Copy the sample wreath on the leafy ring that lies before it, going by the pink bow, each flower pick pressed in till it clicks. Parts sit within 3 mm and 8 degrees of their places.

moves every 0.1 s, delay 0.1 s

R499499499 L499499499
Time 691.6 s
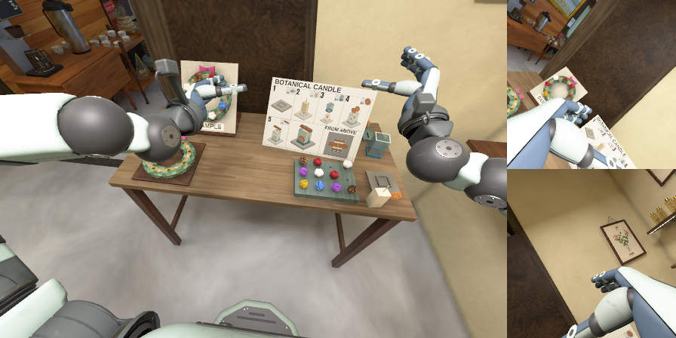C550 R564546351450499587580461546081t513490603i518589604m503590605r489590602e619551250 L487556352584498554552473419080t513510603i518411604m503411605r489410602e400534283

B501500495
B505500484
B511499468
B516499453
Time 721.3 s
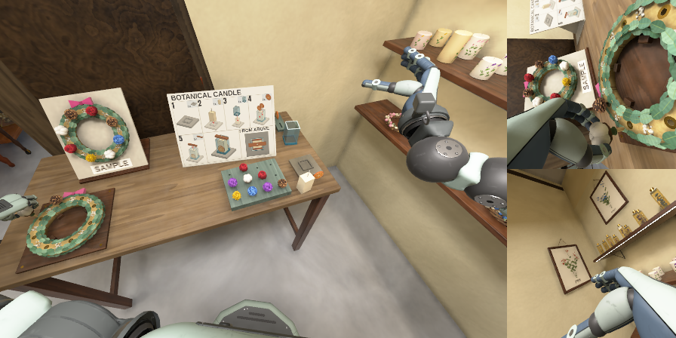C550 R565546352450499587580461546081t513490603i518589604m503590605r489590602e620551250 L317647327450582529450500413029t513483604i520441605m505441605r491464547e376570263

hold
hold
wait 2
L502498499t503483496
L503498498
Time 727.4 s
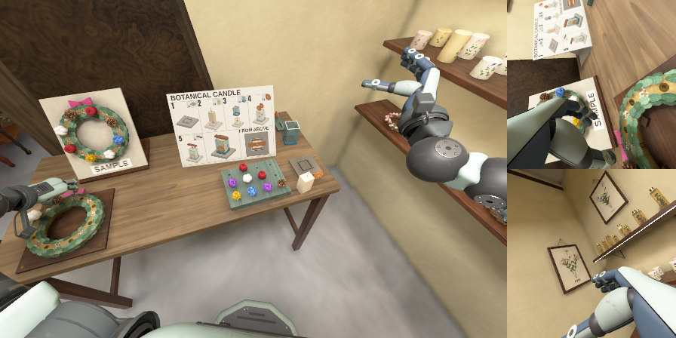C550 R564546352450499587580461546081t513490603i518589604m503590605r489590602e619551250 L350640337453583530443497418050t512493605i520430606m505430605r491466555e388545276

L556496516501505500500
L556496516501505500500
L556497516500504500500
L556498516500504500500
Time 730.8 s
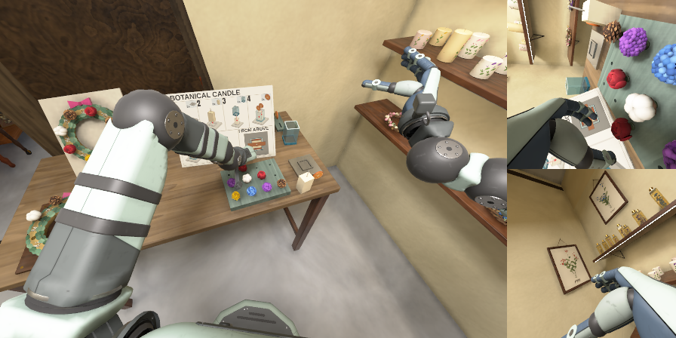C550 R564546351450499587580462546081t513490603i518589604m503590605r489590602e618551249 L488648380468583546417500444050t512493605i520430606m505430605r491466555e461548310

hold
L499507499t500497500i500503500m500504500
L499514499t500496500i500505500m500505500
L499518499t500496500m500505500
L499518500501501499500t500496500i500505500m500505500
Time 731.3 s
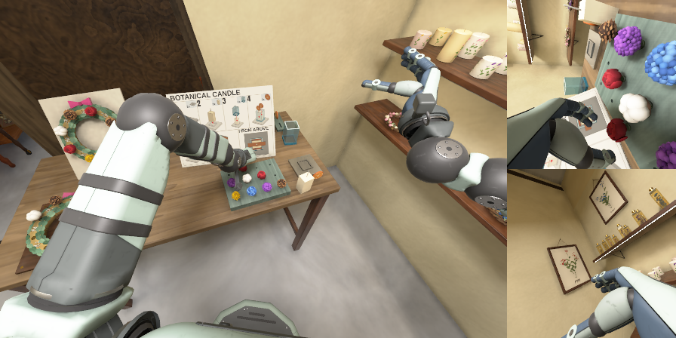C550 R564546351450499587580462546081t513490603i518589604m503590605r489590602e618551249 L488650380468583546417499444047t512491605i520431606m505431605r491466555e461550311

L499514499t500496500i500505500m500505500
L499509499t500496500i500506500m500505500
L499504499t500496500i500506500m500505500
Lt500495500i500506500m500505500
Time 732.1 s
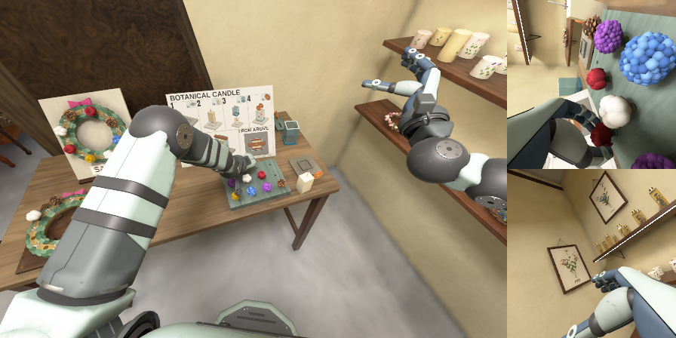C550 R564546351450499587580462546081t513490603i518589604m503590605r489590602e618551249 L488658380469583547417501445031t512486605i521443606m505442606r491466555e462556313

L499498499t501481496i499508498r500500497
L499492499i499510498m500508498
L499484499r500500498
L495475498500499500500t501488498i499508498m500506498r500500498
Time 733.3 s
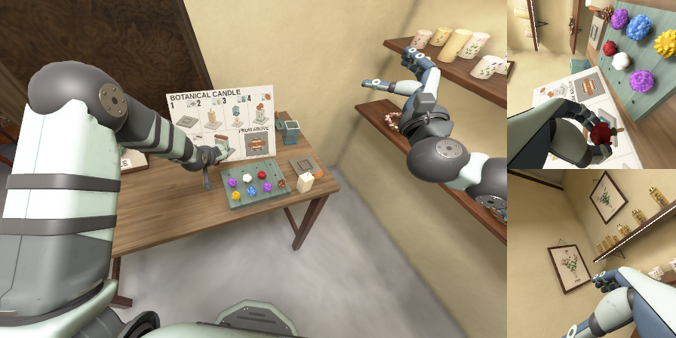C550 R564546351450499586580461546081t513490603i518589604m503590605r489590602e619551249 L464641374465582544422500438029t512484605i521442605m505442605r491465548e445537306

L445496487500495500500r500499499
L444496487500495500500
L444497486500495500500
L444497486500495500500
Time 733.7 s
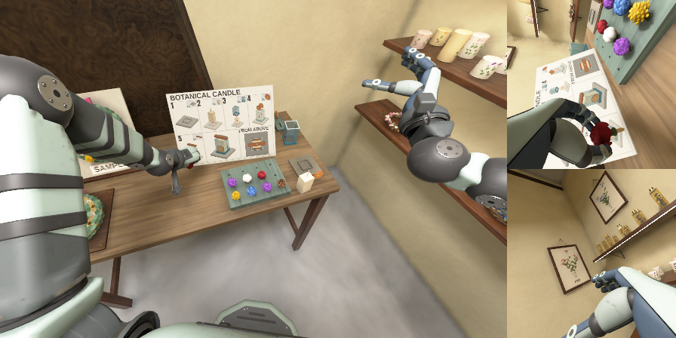C550 R564546351450499587580462546081t513490603i518589604m503590605r489590602e619551249 L440639369462583541427500432029t512484605i521442605m505442605r491464547e430534302

L444497487500495500500
L444497487500495500500
L445498487500495500500e467504485
L445499487500495500500e469506485
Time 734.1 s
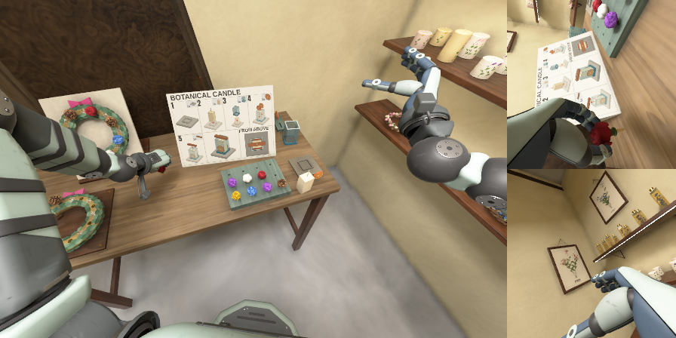C550 R564546351450499586580461546081t513490603i518589604m503590605r489590602e619551249 L417637364459583539432500427029t512484605i521442605m505442605r491464547e417534296

L444499487500495500500
L445499486500495500500
L445499486500495500500
L445500487500495500500
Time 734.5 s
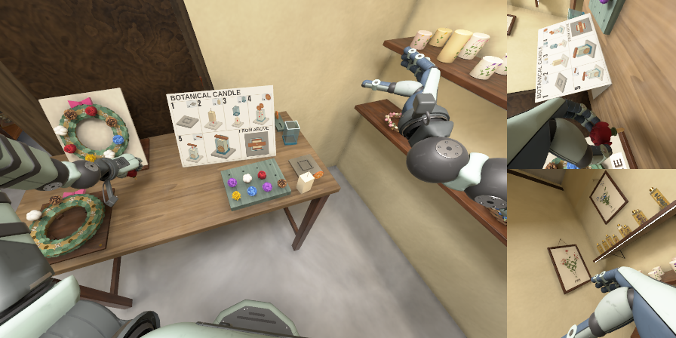C550 R564546351450499586580461546081t513490603i518589604m503590605r489590602e619551249 L391637358456583535438500422029t512484605i521442605m505442605r491464547e405536290

L445500487500495500500
L445502487500495500500t502486497
L445503487501495500500
L446506486501495501500
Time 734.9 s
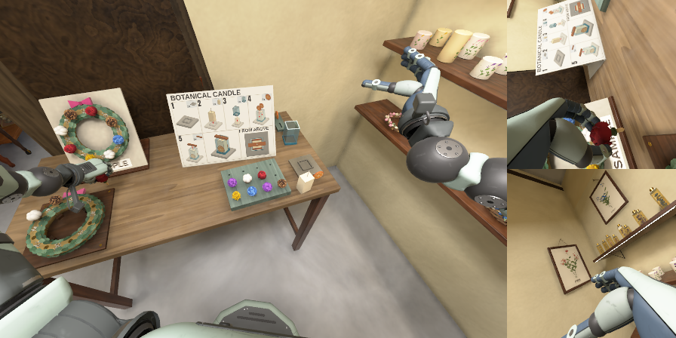C550 R564546351450499586580461546081t513490603i518589604m503590605r489590602e619551249 L367638353454583532444500417029t513484605i521442605m505442605r491464547e396541285

L448508487500495501500t501485497i499508498m500506498
L457512489500495500500t501484496i498509498m500507498e480527490
L469515492500496500500t501483496e483526491
L483515495t501482496i498510498m500508498
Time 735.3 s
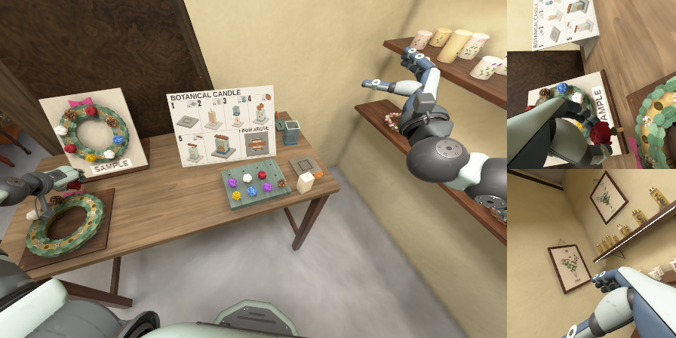C550 R564546351450499586580461546081t513490603i518589604m503590605r489590602e619551250 L346642348452583528449500414029t513484604i521442605m505442605r491464547e387551280

L494513498t500488497i499508498m500505498
L500507499t500488498
hold
Lt501487498i499507499
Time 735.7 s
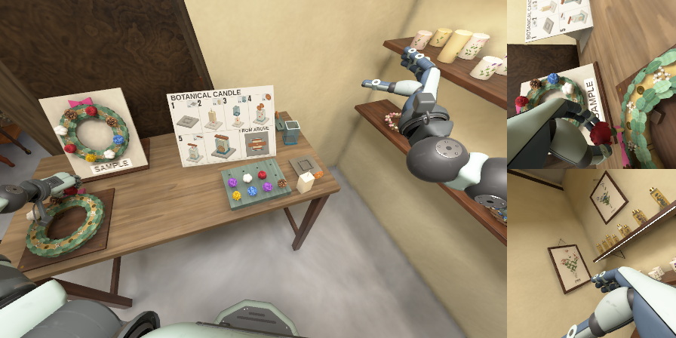C550 R565546351450499587580461546081t513490603i518589604m503590605r489590602e619551250 L341647347451583528451500413029t512484604i520442605m505442605r491464547e384558279

hold
L501499499
hold
L502501499
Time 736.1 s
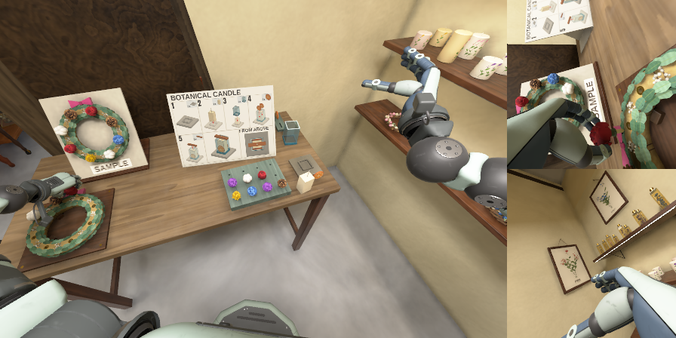C550 R564546351450499587580461546081t513490603i518589604m503590605r489590602e619551250 L341647347451583528451500413029t512484604i520442606m505442605r491464547e384558279

L504503498
L504505497
L503505498
L501506498
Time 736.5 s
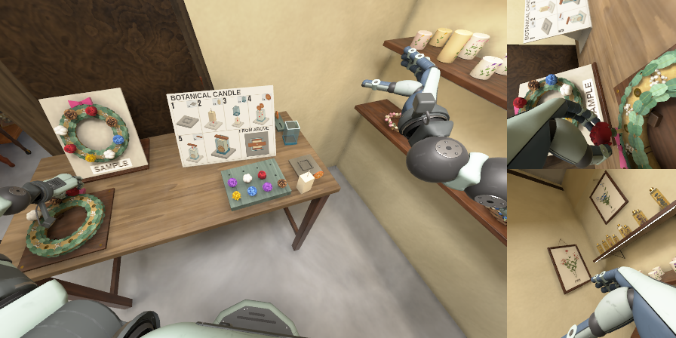C550 R564546351450499587580461546081t513490603i518589604m503590605r489590602e619551250 L342649346451583528451500413029t512484604i520442606m505442605r491464547e384558279

L500507499
L501505499
hold
hold
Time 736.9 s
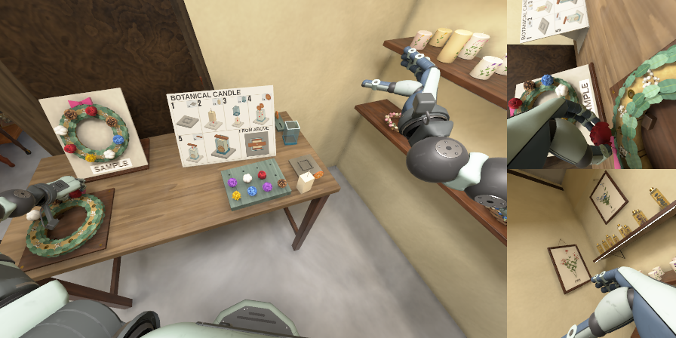C550 R564546351450499587580461546081t513490603i518589604m503590605r489590602e619551250 L342652346451583528451500413029t512484604i520442606m505442605r491464547e384561279

hold
hold
hold
L502499499
hold
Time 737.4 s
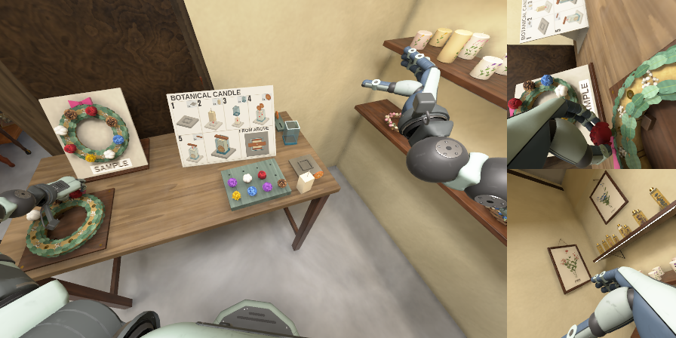C550 R564546351450499587580461546081t513490603i518589604m503590605r489590602e619551250 L342652346451583528451500413029t512484604i520442606m505442605r491464547e384561279

L502498499
hold
hold
L498501500498500495500t502484497i499509498m499506499
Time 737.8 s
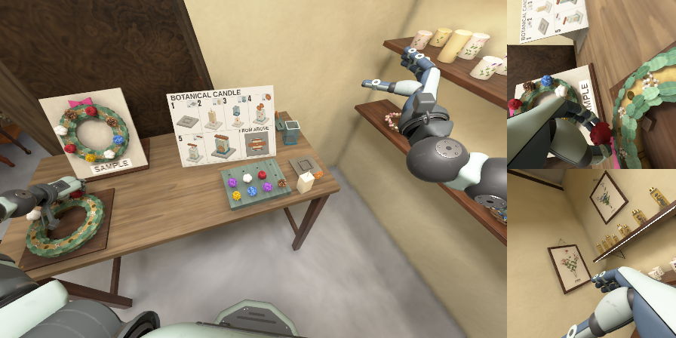C550 R564546351450499587580461546081t513490603i518589604m503590605r489590602e619551250 L343652346451583528451500413029t512484604i520442606m505442605r491464547e384560279

L496503502496500492500t503476493i498513496m499510497
L497505501497500494500t503474492i498514495m499512496
L499506499t503473492i498516495m500513496
L500506498
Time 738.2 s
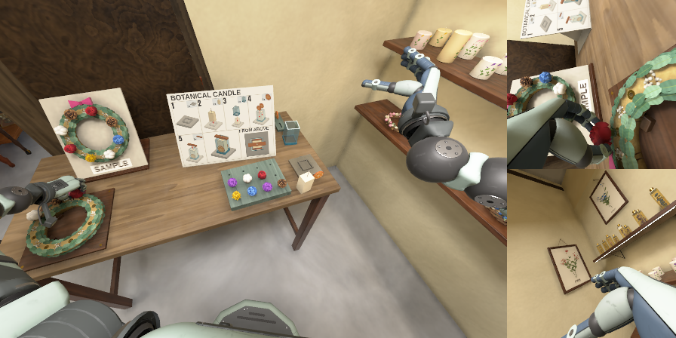C550 R564546351450499587580461546081t513490603i518589604m503590605r489590602e619551250 L341654347457587524451500413028t512483604i520442606m504442605r491464547e383564279

L499507498
L499509498t504471490
L498510498t504467488i498517494m500514494
L497510497t506464486i497519493m500516493
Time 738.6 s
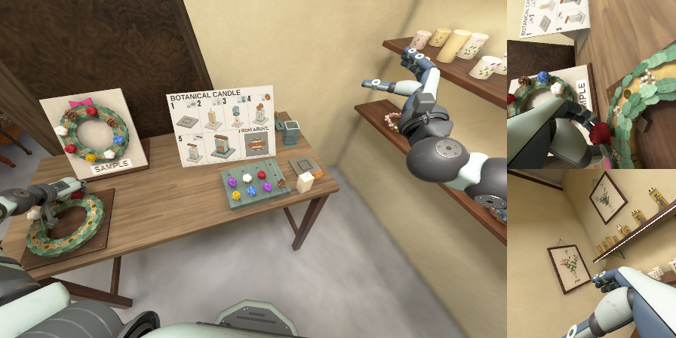C550 R564546352450498587580462546081t513490603i518589604m503590605r489590602e618551250 L341655348457587525451501413028t511483604i520443605m505443605r491464547e381567280

Lt506463485m500517493
Lt507463485i497519493
hold
L498508498t507466487i498518494m499515494
L499503498t506471490i499515495m499512495
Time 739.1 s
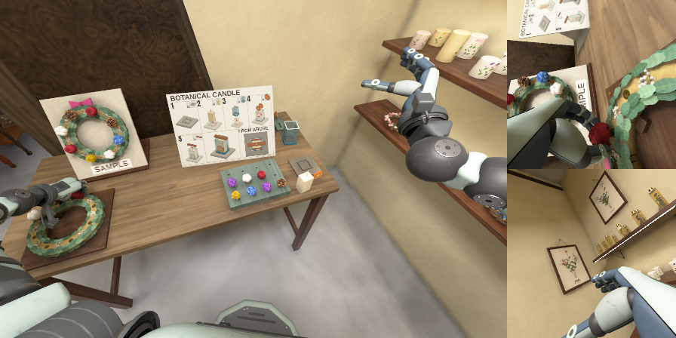C550 R564546352450499587580462546081t513490603i518589604m503590605r489590602e618551251 L340656348457587525451501413027t511483604i519443605m505443605r491464547e381567280

L500498498t506474492i499513496m500510496
L500495499t505477494i499512497m501509497
L501494499t504478495i498511497m500508498
Lt503480495i498511497
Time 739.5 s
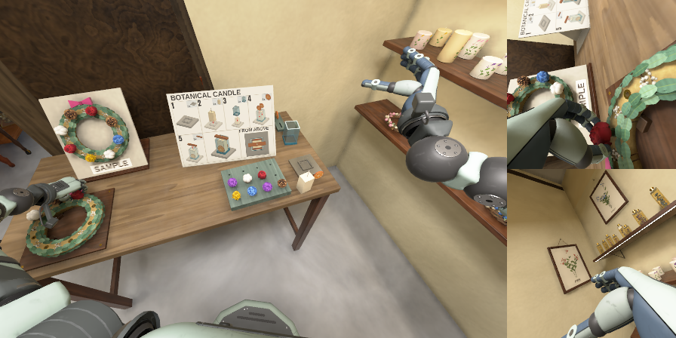C550 R564546352450499587580461546081t513490603i518589604m503590605r489590602e619551250 L341655347458587524451500413028t513484604i521443605m505443605r491464547e383565279

Lt502481496i498511497m500508498
Lm500507497
Lt502482496i498510497
L502496499500500500500t501486497i499508498m500505498
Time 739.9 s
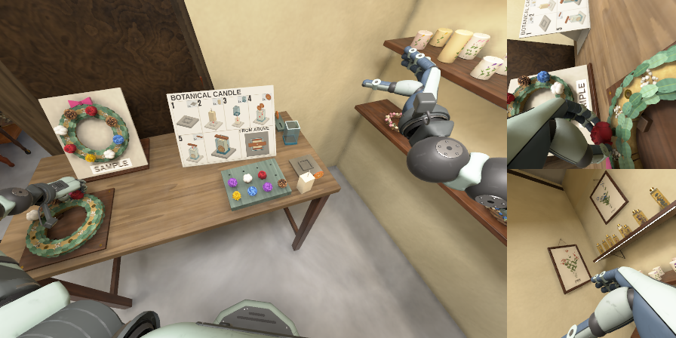C550 R565546351450499587580461546081t513490603i518589604m503590605r489590602e620551249 L342655347458587524451500413029t513484605i520442606m505443606r491464547e383565279

L502498499t500495500i500503500m500502500
L502501499t500501500i500499500m500500501
Lm500499500
L501501498i500499500
Lt500500499i500499500m500498500
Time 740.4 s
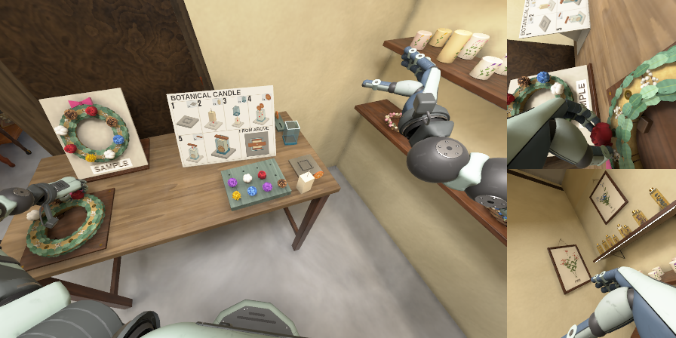C550 R565546351450499587580461546081t513490603i518589604m503590605r489590602e619551250 L341655347458587524451500413032t513486605i521441606m505442606r491464547e382565280

L501498499t500502500i500497500m500497500
L501494499t500505500i500493500m500492500r500501502
L502489499t500507500i500490500m500490500r500502505
L504481498i499491499m500491499r500502505
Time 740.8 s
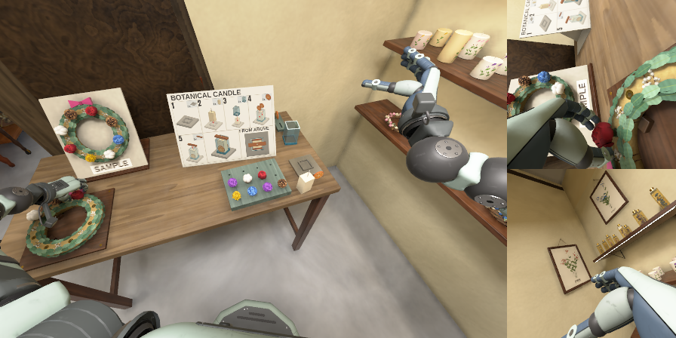C550 R564546351450499587580461546081t513490603i518589604m503590605r489590602e619551250 L342654347458587524451500413040t513489605i521436606m505436606r492465548e383565279

L509473499500501500500t500502499r500501505
L525473502500503500500t500499500r500500504
L541478504501505501500t500499500r500500503
L552484506501506501500e519468508
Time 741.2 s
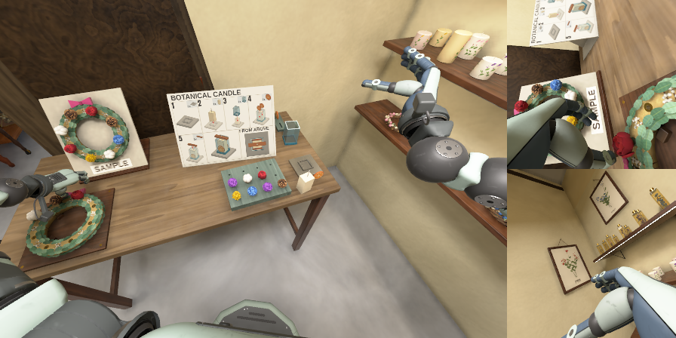C550 R565546351450499587580461546081t513490603i518589604m503590605r489590602e619551250 L349644348459587526448501414050t513492604i520429605m505429605r492466554e386555280

L556489506500506501500r500500501e520472509
L558492507500506501500e521477510
L558494507501506500500
L558495507501506500500
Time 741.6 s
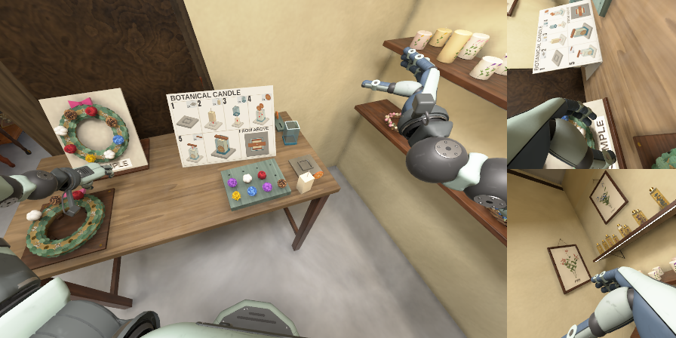C550 R564546351450499587580462546081t513490603i518589604m503590605r489590602e619551250 L369641351459586529442500418050t513492604i520429605m505429605r492466555e394543283

L558495507500506500500
L559496506500506501500
L559497506501506501500
L558498507501506500500
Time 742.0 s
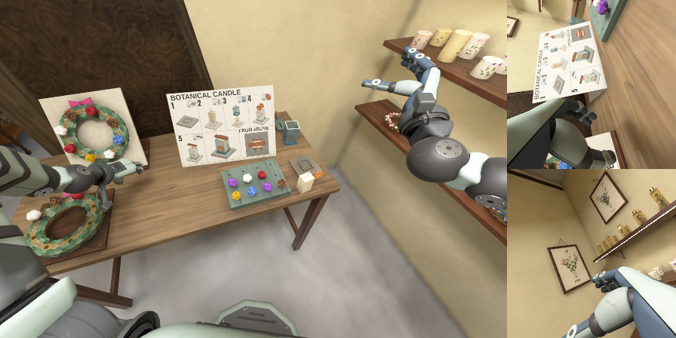C550 R564546351450499587580461546081t513490603i518589604m503590605r489590602e619551250 L393639354461586533435501424050t513492604i520429605m505429605r492466555e404536288

L557498507500506500500
L557498507500506500500
L558499506501506501500e528496514
L558499507501506501500
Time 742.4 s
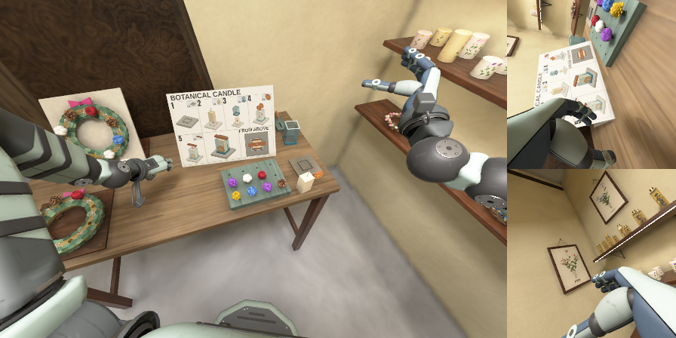C550 R564546351450499587580462546081t513490603i518589604m503590605r489590602e619551249 L421638358464585538428501430050t513492604i520429605m505429605r492466555e415533294

L557499507501506500500
L557499507500506500500
L557500506500506500500
L558500507501506501500
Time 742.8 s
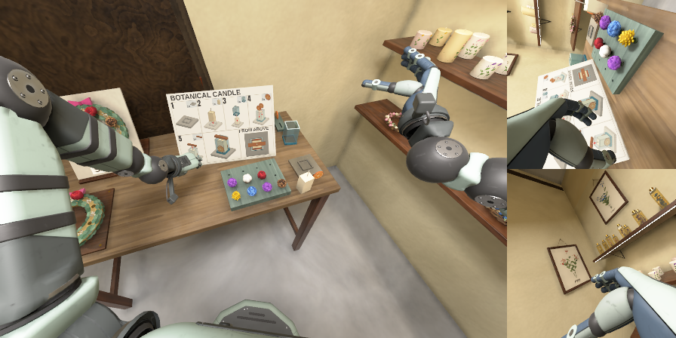C550 R564546351450499587580462546081t513490603i518589604m503590605r489590602e619551249 L445638362467585541422501437050t513492604i520429605m505429605r492466555e429532300

L557501507501506501500
L557501507501506500500
L557502507501506500500
L557502507501506500500
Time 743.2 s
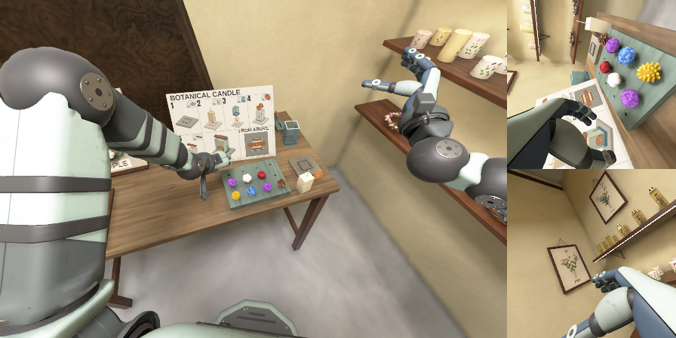C550 R564546351450499587580462546081t513490603i518589604m503590605r489590602e619551249 L466639365470584545418501443050t513492604i520429605m505429605r492466555e446533303

L556503507501506501500
L555505507501506501500
L553508506500506500500
L545511505500505500500
